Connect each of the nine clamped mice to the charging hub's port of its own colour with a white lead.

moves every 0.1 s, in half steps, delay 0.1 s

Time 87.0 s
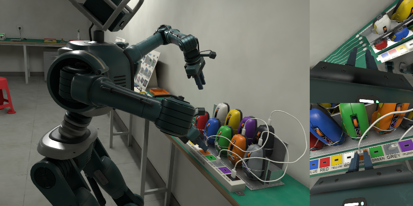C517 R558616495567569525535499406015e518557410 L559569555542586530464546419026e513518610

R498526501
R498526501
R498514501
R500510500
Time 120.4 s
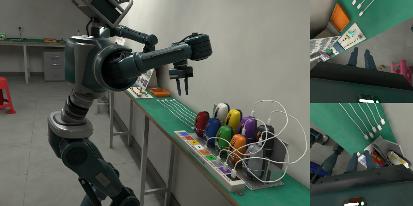C517 R541584573520598497597479490023e541521502 L490577669490586551449539423021e431518679

R519540509468484503500 L537554518504522522500
R519540509468486505500 L537554518502522522500e554516484
R520540511470486505500 L539554520503520524500
R520540511470484503500 L539552520503520524500
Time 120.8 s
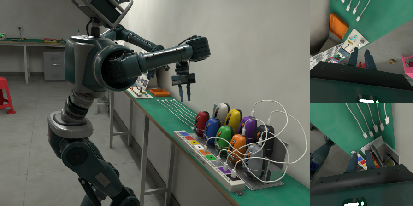C517 R545594576519595473598483507023e543524516 L498590674483582555430529435021e442522677

R518540511470484503500 L539552520504522522500
R518538511468484503500 L537552520504522522500
R520540511468484503500e488528570 L537554520502522522500
R519540509470486503500e485528567 L535554521502520522500
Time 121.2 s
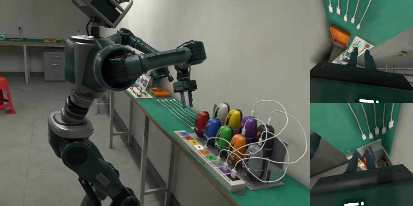C517 R549602578521587454597488522023e542530530 L506601678478577560417517447021e453527673

R519540507471486502500 L532552522504520520500
R517542501474486504500 L525552520503518518500
R515546495476488503500 L516552520502514514500
R512544492482492501500 L507548517501510510500
